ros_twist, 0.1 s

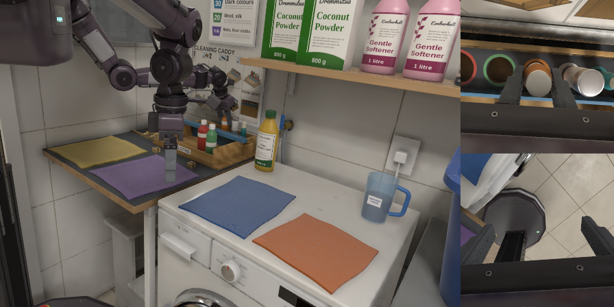R 384 -222 1044, 0 0 -100, 0 -100 0, 110. L 637 460 963, 29 24 -93, 64 -77 0, 32. Base. Camera 367 -879 1321, 21 91 -35, 98 -19 8

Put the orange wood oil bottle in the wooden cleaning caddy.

right_twist: {linear: {x: 0.000, y: 0.000, z: 0.000}, angular: {x: 0.00, y: 0.00, z: 0.00}}
right_gripper: {position: 0.110}
left_twist: {linear: {x: 0.004, y: 0.003, z: -0.024}, angular: {x: 0.00, y: 0.00, z: 0.00}}
left_gripper: {position: 0.030}
cmd_vel: {linear: {x: 0.000, y: 0.000}, angular: {z: 0.00}}
